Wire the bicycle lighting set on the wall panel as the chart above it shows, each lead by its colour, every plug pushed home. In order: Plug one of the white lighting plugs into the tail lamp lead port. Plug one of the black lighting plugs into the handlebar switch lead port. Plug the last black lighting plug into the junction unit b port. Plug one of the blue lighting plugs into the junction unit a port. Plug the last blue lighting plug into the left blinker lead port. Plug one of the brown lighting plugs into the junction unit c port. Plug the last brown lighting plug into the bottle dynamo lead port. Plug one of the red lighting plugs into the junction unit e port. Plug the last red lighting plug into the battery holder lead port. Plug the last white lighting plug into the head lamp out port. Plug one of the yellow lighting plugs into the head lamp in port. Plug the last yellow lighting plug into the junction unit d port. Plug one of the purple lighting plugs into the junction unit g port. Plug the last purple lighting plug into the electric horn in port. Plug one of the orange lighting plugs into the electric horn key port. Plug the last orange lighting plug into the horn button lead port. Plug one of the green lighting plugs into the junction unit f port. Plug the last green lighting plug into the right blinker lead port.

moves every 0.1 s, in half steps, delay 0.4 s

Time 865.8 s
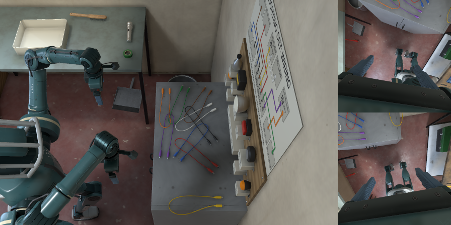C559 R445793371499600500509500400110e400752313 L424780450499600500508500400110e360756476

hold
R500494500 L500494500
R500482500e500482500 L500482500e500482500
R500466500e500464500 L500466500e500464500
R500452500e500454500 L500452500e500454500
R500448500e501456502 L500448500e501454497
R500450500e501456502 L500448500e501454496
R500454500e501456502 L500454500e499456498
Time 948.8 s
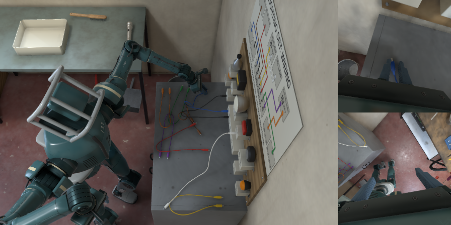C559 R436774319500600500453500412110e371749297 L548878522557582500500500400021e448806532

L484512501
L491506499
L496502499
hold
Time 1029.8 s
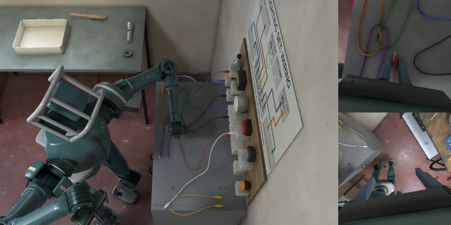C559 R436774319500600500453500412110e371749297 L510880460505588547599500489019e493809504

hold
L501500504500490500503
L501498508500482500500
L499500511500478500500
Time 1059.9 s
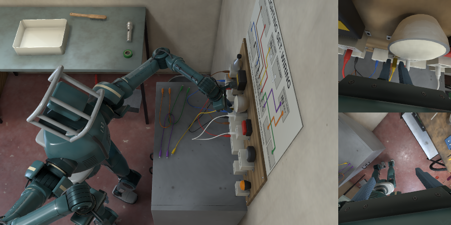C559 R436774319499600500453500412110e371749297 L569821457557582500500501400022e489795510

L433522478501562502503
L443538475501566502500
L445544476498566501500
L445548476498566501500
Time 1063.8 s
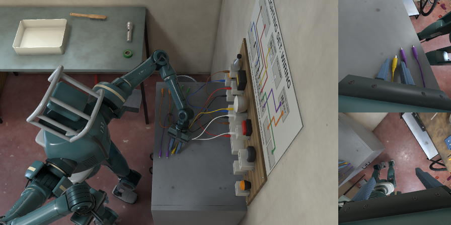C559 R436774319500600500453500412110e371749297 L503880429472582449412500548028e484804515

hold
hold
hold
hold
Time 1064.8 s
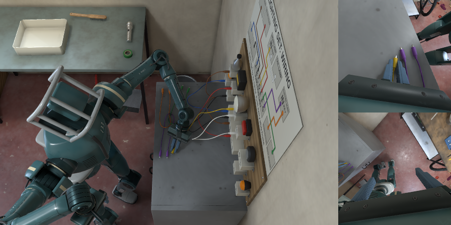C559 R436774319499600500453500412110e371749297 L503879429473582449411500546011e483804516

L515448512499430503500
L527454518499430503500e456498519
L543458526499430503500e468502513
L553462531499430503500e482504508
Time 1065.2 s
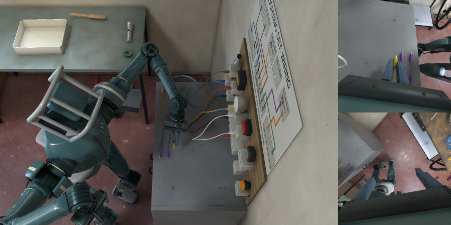C559 R436774319499600500453500412110e371749297 L504863433497582443400500505011e466800526

L556462534501430502500e493502504
L552462535501428502500e503500501
L547464533500428500500e515500495
L547468533500430500500
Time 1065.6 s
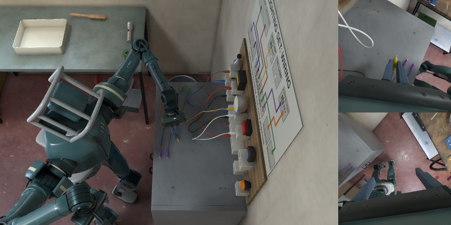C559 R436774319500600500453500412110e371750297 L511853437525582449410500456011e459800529

L567480528501430502500
L591492524501430502500
L613512516501436502500
L623526513500446500500e583496446
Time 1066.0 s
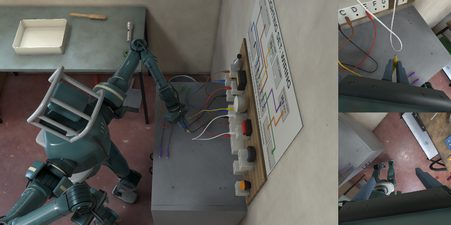C559 R436774319500600500453500412110e371750297 L520846444545582465439500421011e460800529

Re499494498 L610532507500466500500e564494451
L589528501499484498500e545498464
L566522496e531504473
L551518493e526502476
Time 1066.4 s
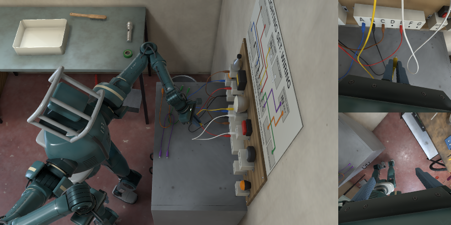C559 R436774319500600500453500412110e371750297 L538844450556582491484500401011e474800522

L532514489
L516510484
L505512484
L501516485
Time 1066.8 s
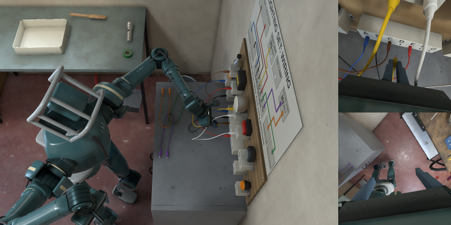C559 R436774319499600500453500412110e371749297 L558850451557582500501500400011e487800512

L499518490
L498516494
L499512498
L499506498
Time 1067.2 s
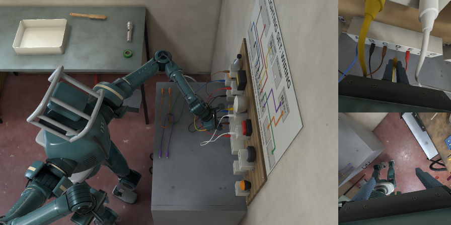C559 R436774319500600500453500412110e371749297 L562852448557582500500500400011e489800510

hold
hold
L500500500
hold
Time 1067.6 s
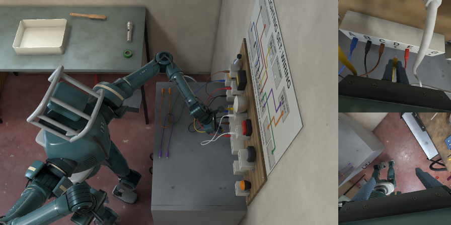C559 R436774319500600500453500412110e371749297 L562855447557582500500500400011e490801509

L503500501
L513498506
L525496511
L528498507
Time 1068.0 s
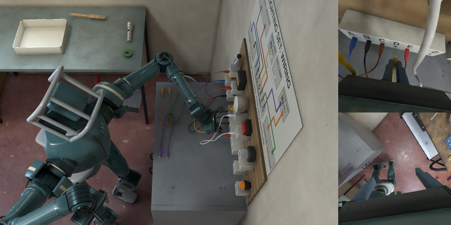C559 R436774319500600500453500412110e371749297 L562855447557582500500500400011e490801509

L524498502
L521500499
L523500500
L527500499
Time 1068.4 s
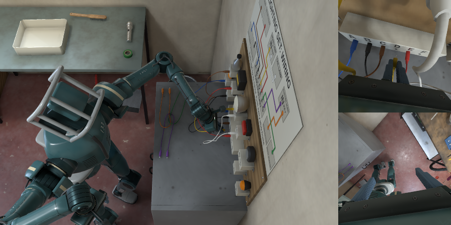C559 R436774319500600500453500412110e371749297 L565855448557582500500500400011e491801508

L534502499
L532502500
hold
hold
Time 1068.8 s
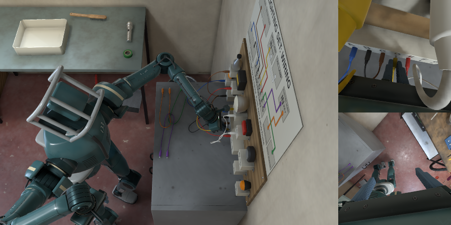C559 R436774319500600500453500412110e371749297 L568855448557582500500500400011e492801507

hold
hold
hold
hold
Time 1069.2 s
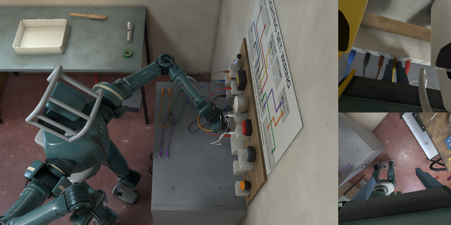C559 R435774319500600500453500412110e371749297 L570855448556583500500500400011e493801506

hold
hold
L513500500
L503500501501500496511
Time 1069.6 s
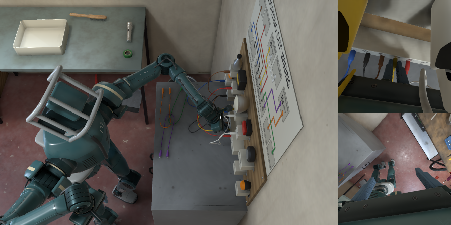C559 R435774319500600500453500412110e371749297 L570855448556583500500500400011e493801506

L501500502
hold
hold
L496498499
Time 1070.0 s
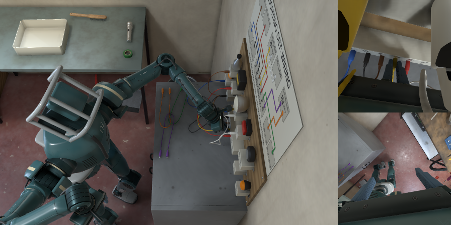C559 R436774319500600500453500412110e371749297 L570855448556583500500500400011e493801506

L479484501
L456468502
L425460502
L399460501501506502500
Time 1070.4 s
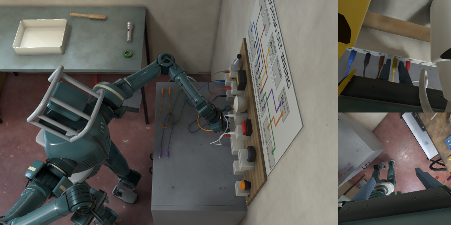C559 R436774319500600500453500412110e371749297 L570855449558582500500500400022e492801507

L385466497501520504500
L385474491499536504500
L400484486499552504500
L416494482501562504503
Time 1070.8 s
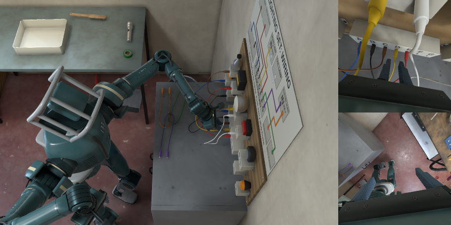C559 R436774319499600500453500412110e371749297 L555847448557582499498500400022e486800513

L426504481504566505500
L430510482504566505500
L430518482501566504500e459504522
L429524484501566504500e464506519
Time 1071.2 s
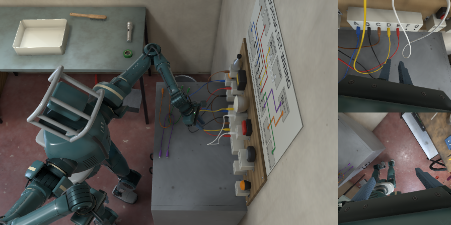C559 R436774319499600500453500412110e371749297 L535844445552583481465500406022e474799523

L429530484503566503500e473504513
L429534484505566502500e484502508
Re499500498 L428544487504566501500e491502503
L430550486504566501503
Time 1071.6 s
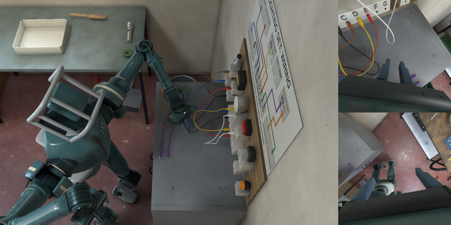C559 R436774319499600500453500412110e371749297 L522846441537585463430500429025e467799526

L433560476504562501500
L437570469504554501500
L455562460503538501500
L473548458500520500500
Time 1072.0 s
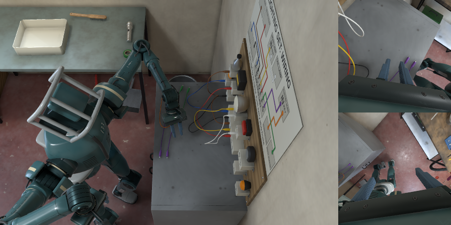C559 R436774319500600500453500412110e371750297 L507855438515587453405500469025e462800528

L487530468500508500500
L494516483
hold
L499502498500500500500
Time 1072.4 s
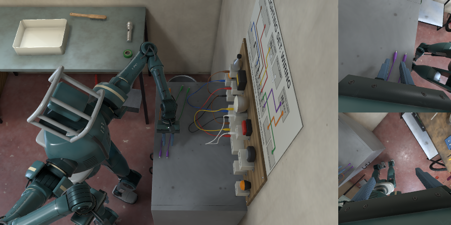C559 R436774319500600500453500412110e371749297 L496869429498588453400500504028e473801523

L500500500
hold
L502502499
L502518495
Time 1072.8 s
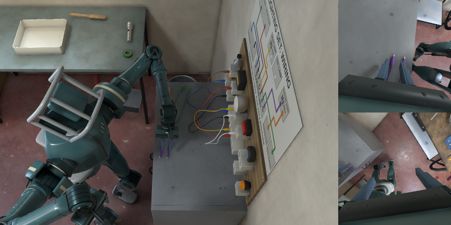C559 R436774319500600500453500412110e371749297 L495871427497588453400500505028e476802521

L504534492500498500500
L502540495
L501534497
L500524500e511498494
L500516500
L502508499
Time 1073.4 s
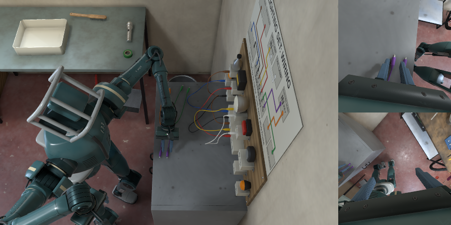C559 R436774319500600500453500412110e371749297 L496875426497588453400500505028e478803520

hold
hold
L500502500500500500472
hold
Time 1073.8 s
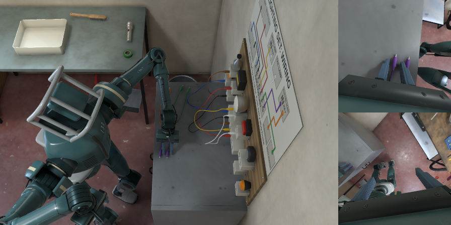C559 R436774319500600500453499412110e371749297 L496881426498588453400500504028e480803518

hold
hold
hold
hold
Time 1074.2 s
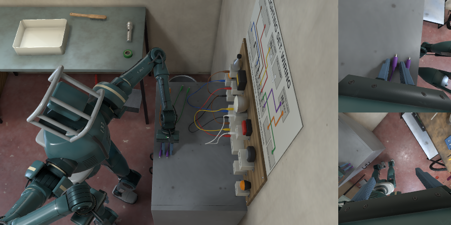C559 R436774319499600500453500412110e371749297 L496881426498588453400500504017e480803518

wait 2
L501480508500498500500
L504456518500496500500
L511430532500492500500
L515416544500488500500
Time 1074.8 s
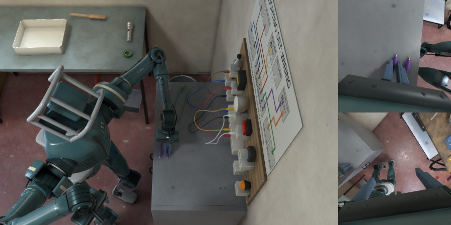C559 R436774319500600500453500412110e371749297 L496881426498588453400500504010e480803518

L521410556500484500500
L524412564500482500500
L526418571498480501500e412506532
L532424576496480499500e417512528
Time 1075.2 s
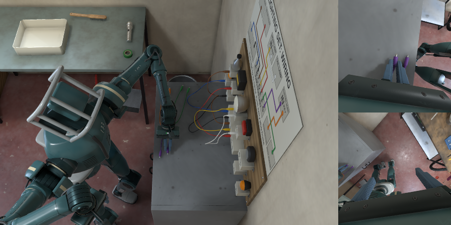C559 R436774319499600500453500412110e371749297 L497872429499588453400500501010e474801522

L539432582493480498500e422512520
L542438587491480499500e427514516
L543440589489480498500e436516511
L545440588486480496500e451516504
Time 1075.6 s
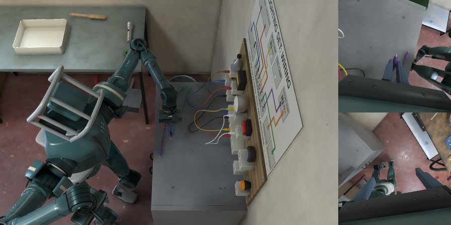C559 R436774319499600500453500412110e371749297 L501852445506588452401500486010e452801532

L544436584486480496500
L544428578485478494500
L538422569485478494500
L535410560485480493500
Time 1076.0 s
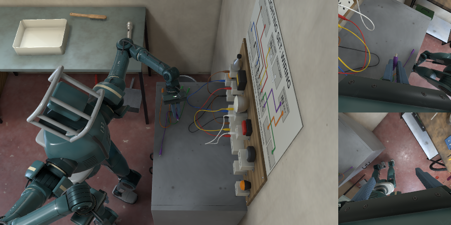C559 R436774319500600500453500412110e371749297 L509838463515583447404500472010e438804534

L531400547482482491500
L526392533482482491500e521506499
L520386516482482491500
L516384503482482489500
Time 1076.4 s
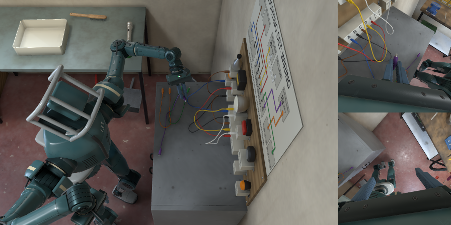C559 R436774319499600500453500412110e371749296 L516822479527576441409500458010e435805534

L512382498483484489500
L509384497483484489500
L509388495483486489500
L511392494485486488500
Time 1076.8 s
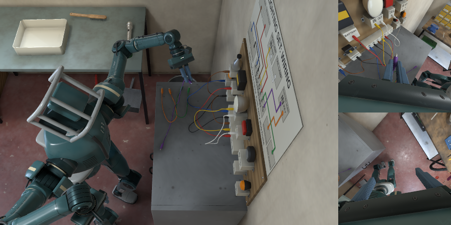C559 R436774319499600500453500412110e371750297 L521802485538567437415499448010e438806534

L509394495485486488500
L509394497485486488500
L508394497487486486500
L508394497487486486500
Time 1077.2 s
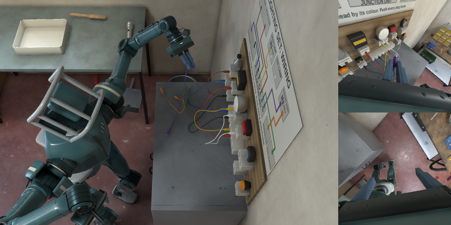C559 R436774319500600500453500412110e371749297 L523775485552555434422500438010e449801532

L508396497487486487500
L508402497487486487500e588466449
L506418498490488489500e565464455
L502438499493492492500e545468464
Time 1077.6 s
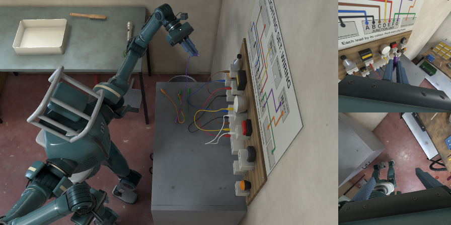C559 R436774319500600500453499412110e371749297 L525753484563543436428500430010e464797528

L500466500498496494500e523480480
L502490499499498498500e506494494
hold
hold
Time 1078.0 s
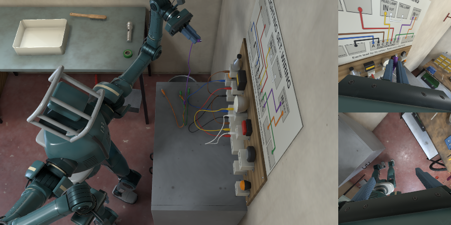C559 R436774319499600500453499412110e371749297 L526736484571534438434499425010e477791520

hold
hold
hold
hold
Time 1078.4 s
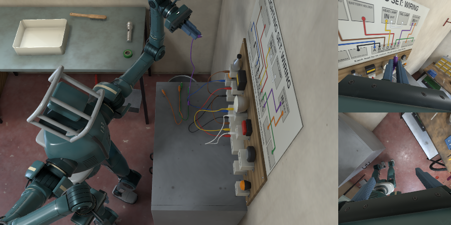C559 R436774319499600500453500412110e371749297 L526732484572532439436500423010e480789517

hold
hold
hold
hold
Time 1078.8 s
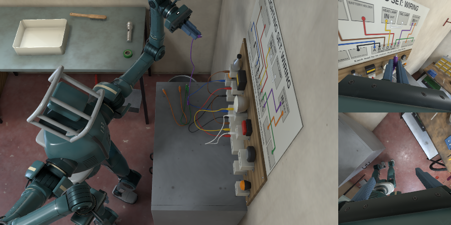C559 R436774319500600500453500412110e371749297 L526732484572532439436500424010e480789517

hold
hold
hold
hold
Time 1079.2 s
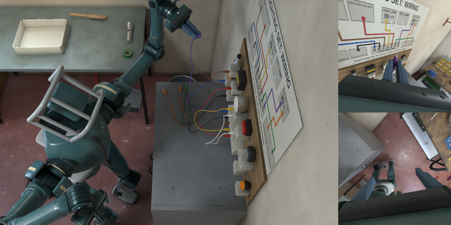C559 R436774319500600500453500412110e371749297 L526732484572532439436500424010e480789518

hold
hold
hold
hold
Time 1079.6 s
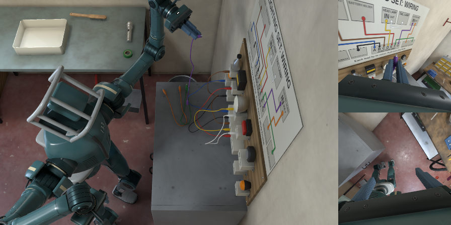C559 R436774319500600500453500412110e371749297 L526732484572532439436500424010e480789518

hold
hold
hold
hold
L498502482
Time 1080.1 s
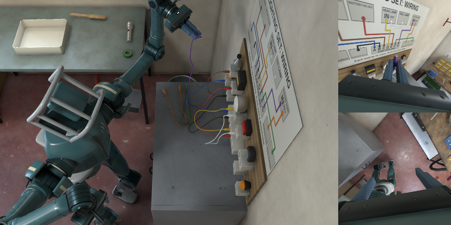C559 R436774319500600500453500412110e371749297 L526732484572532439436500424010e480789518

L497506461
L496508440
L494510428503502501500
L494512422
L494512420
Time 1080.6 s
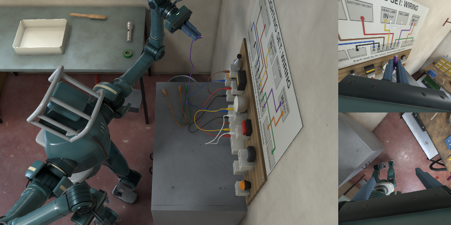C559 R436774319500600500453500412110e371749297 L526733480573532439436500423010e480789517

L494512420501500502500
L494512420
L494512420501502502500
L494512422501502502500
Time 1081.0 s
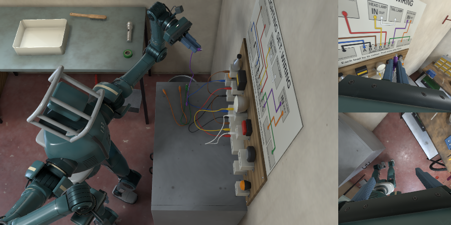C559 R436774319499600500453500412110e371749297 L526735464572533439436500423010e483789515

L492512422e523482469
L492512422501500502500
L492510422
L493510424503502501500
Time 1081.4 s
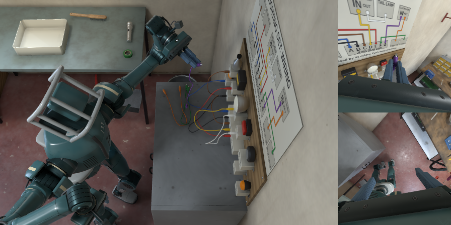C559 R436774319499600500453499412110e371749297 L525737447572535440436500423010e489787509

L496508438
L496510457
L499530477
L502558489501500502500
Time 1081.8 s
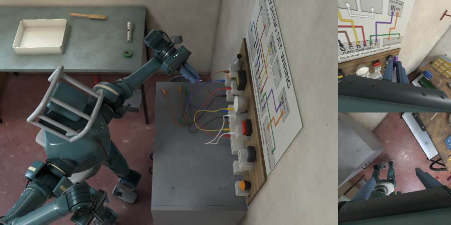C559 R436774319500600500453499412110e371749297 L524739433572536440436500423010e493784503

L509590490501498504500
L516614484504494507500
L526622470511482515500e498524507
L538620455517472524500
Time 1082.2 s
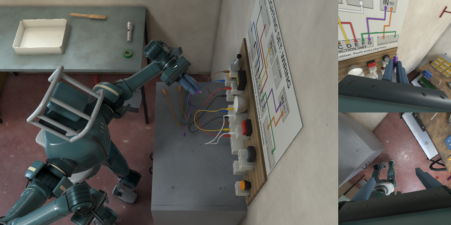C559 R436774319500600500453500412110e371749297 L524746425571537440436500423010e496786500

L546612444519466530500
L550610443518462534500
L550608443516460535500
L549606439515458537500
